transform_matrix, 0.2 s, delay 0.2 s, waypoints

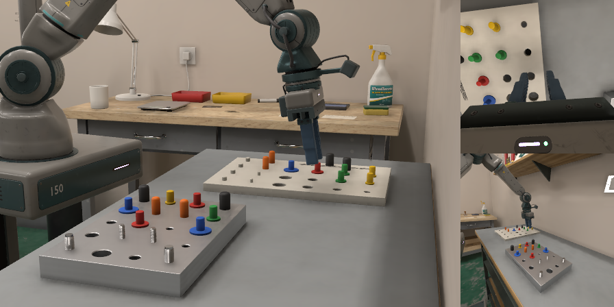R 609 120 81, 18 2 -98, 15 -99 0, 31. Camera 941 -878 315, -44 87 -22, 89 45 0
matrix: 0.973 0.147 0.177 0.609 0.145 -0.989 0.024 0.120 0.178 0.002 -0.984 0.081; gripper: 0.031

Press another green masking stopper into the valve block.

matrix: 0.973 0.149 0.177 0.636 0.148 -0.989 0.018 0.197 0.178 0.009 -0.984 0.073
